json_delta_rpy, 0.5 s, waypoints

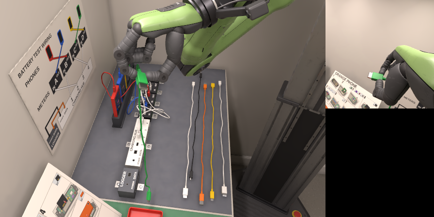R 504 -328 545, 55 -9 -83, 56 -69 45, 3, tips 18 34 106, 19 59 109, 6 44 63, -10 42 56. Base. Camera 761 -127 824, -59 -35 -73, -52 86 0

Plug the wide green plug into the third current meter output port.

{"arm": {"position": {"x": -0.1, "y": 0.0, "z": 0.1}, "grip": 0.00, "thumb": {"thumb_x": 2.1, "thumb_y": 17.1, "thumb_z": -9.7}, "index": {"index_x": 3.3, "index_y": -17.7, "index_z": -11.8}, "middle": {"middle_x": 0.0, "middle_y": 0.1, "middle_z": 0.0}, "ring": {"ring_x": 0.1, "ring_y": -0.8, "ring_z": 0.4}}}
